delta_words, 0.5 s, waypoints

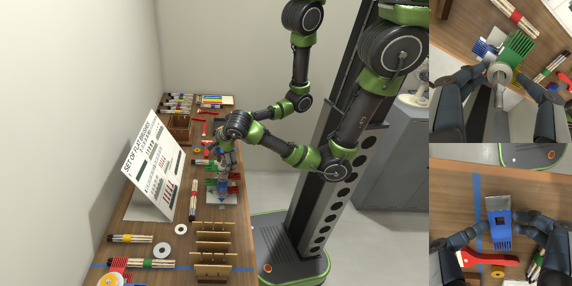R 101 795 1035, 0 100 0, 19 0 -98, 36, tips 0 -27 129, 12 26 131, -12 26 131. L 61 636 740, 0 100 0, -49 0 87, 53, tips 0 36 145, 12 -35 147, -12 -34 147. Base. Camera 808, 2 59 81, 100 -4 0

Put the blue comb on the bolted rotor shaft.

R right 0 close 14t500508498i500493499m500493499 L right 0 open 1t500500500i500500500m500500500 B500500500
